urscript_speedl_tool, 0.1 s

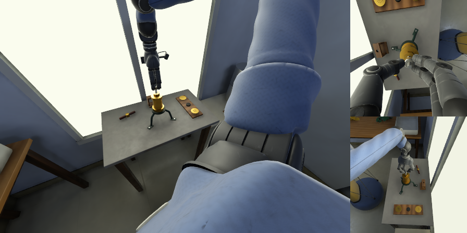R -111 338 582, 0 100 0, 28 0 -96, 16, tips 0 -20 176, 15 18 178, -15 18 179. Base. Camera 607, 0 71 70, 100 0 0

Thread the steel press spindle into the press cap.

speedl(in_tool([0.007, 0.003, 0.002, -0.02, -0.01, 1.79]), a=5)
rq_move(253)
set_thumb([0.000, 0.000, 0.000])
set_index([0.000, 0.000, 0.000])
set_middle([0.000, 0.000, 0.000])
set_base([0.000, 0.000, 0.00])
